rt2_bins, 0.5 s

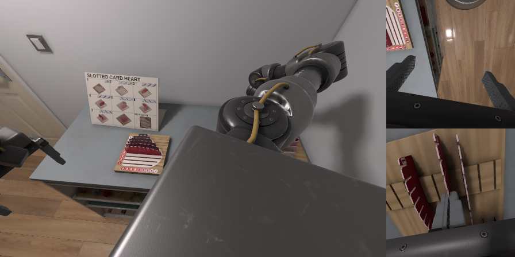R 67 -744 81, -1 0 -100, 34 -94 0, 1. L 454 -56 394, 0 0 -100, 0 100 0, 110. Base. Head -66 49. Camera 83 -72 731, 27 -60 -75, -91 -41 0

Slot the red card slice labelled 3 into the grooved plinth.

0 129 128 163 128 128 128 255 128 128 128 128 128 128 0 128 128 128 128 128
